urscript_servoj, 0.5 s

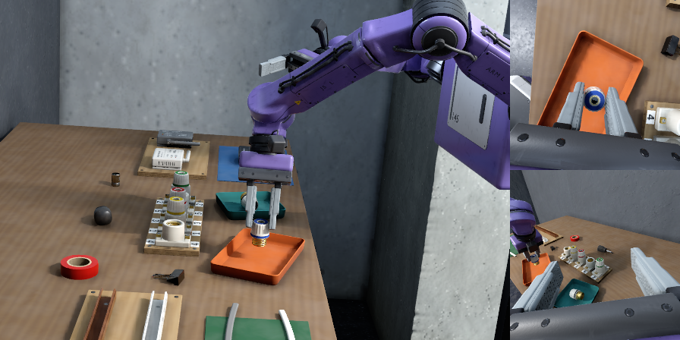R joints 119 108 61 144 63 19 4, 474 -235 1064, 82 54 -16, 56 -82 13, 94. L joints 125 4 30 82 101 76 106, 576 175 878, 9 39 -92, 98 -22 0, 30. Torso joints 692. Camera 864 1572 1412, -18 -94 -29, -98 17 7
servoj([2.0792, 1.8768, 1.0693, 2.5098, 1.1040, 0.3299, 0.0750]) # right
rq_move(0) # right
servoj([2.1799, 0.0671, 0.5195, 1.4289, 1.7665, 1.3341, 1.8445]) # left
rq_move(173) # left
set_torso([0.692])

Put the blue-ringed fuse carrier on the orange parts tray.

servoj([2.1571, 0.0563, 0.5149, 1.4179, 1.7612, 1.3297, 1.8528]) # left
rq_move(254) # left
